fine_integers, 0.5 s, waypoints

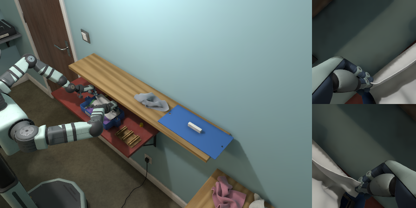R 643 -73 903, 31 22 -93, 94 7 33, 0, tips 12 39 105, 18 43 106, 2 39 105, -11 38 102. L 639 128 906, 33 -21 -92, -94 0 -33, 0, tips 12 -40 104, 19 -45 106, 4 -35 104, -10 -38 102. Base. Camera -49 -1132 2116, 53 50 -69, 69 -72 1
64282,-7340,90284,20073,22308,5771,0,1238,3866,10476,1848,4279,10572,246,3916,10508,-1064,3811,10195,63863,12775,90640,-20797,21523,-5826,0,1204,-3972,10446,1887,-4471,10627,359,-3490,10361,-1045,-3807,10181,0,0,0

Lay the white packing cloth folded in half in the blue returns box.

62048,-7465,88987,20744,22825,4732,0,1779,7316,8488,1477,1954,9299,412,3008,9933,-1060,3851,10164,61576,12620,89327,-21486,22010,-4867,0,1744,-7358,8422,1528,-2114,9377,470,-2879,9969,-1040,-3866,10165,-24,15,-1
